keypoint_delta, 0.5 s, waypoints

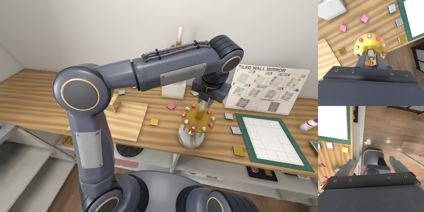R 499 312 -1, 0 100 0, 7 0 -100, 110. L 186 346 322, 16 97 20, 79 0 -62, 29. Base. Head 8 49. Camera 1504, 0 75 66, 100 0 0

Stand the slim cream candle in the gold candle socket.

R500500500500500500500500500 L478438502497502500494502497 B500500500
